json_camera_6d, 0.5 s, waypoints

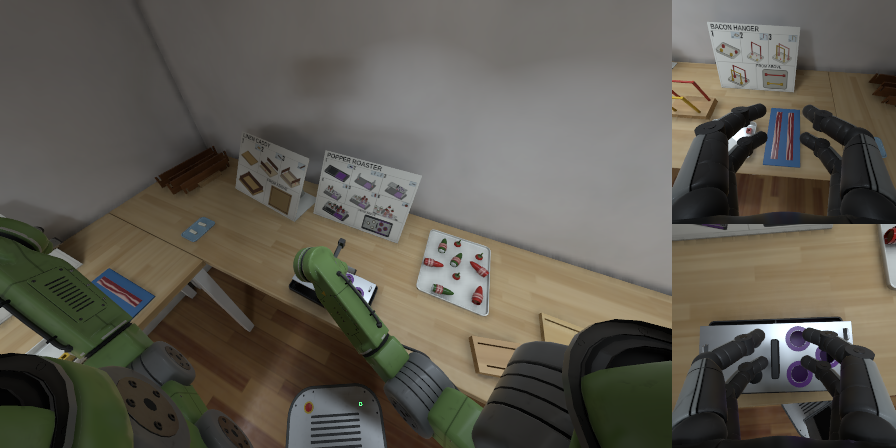R 11 154 742, 23 25 94, 88 36 -31, 41, tips 19 -28 146, 18 29 147, -18 28 146, -18 -28 147. L -699 71 497, -76 14 64, 38 -71 60, 40, tips 18 28 147, 18 -28 147, -18 -28 147, -18 28 147. Base. Camera 803, 0 -65 -76
{"right": {"position": [0.011, 0.154, 0.742], "rotation": [0.417, -0.899, 0.135, 0.878, 0.361, -0.313], "gripper": 0.041, "thumb": [0.019, -0.028, 0.146], "index": [0.018, 0.029, 0.147], "middle": [-0.018, 0.028, 0.146], "ring": [-0.018, -0.028, 0.147]}, "left": {"position": [-0.699, 0.071, 0.497], "rotation": [-0.533, -0.696, -0.482, 0.378, -0.705, 0.600], "gripper": 0.040, "thumb": [0.018, 0.028, 0.147], "index": [0.018, -0.028, 0.147], "middle": [-0.018, -0.028, 0.147], "ring": [-0.018, 0.028, 0.147]}, "base": [0.000, 0.000, 0.000]}

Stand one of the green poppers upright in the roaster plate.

{"right": {"position": [0.212, 0.106, 0.754], "rotation": [0.422, -0.902, -0.092, 0.817, 0.423, -0.392], "gripper": 0.041, "thumb": [0.019, -0.028, 0.146], "index": [0.018, 0.029, 0.146], "middle": [-0.018, 0.028, 0.146], "ring": [-0.018, -0.028, 0.147]}, "left": {"position": [-0.699, 0.070, 0.497], "rotation": [-0.532, -0.696, -0.482, 0.378, -0.705, 0.601], "gripper": 0.040, "thumb": [0.018, 0.028, 0.147], "index": [0.018, -0.028, 0.147], "middle": [-0.018, -0.028, 0.147], "ring": [-0.018, 0.028, 0.147]}, "base": [0.000, 0.000, 0.000]}
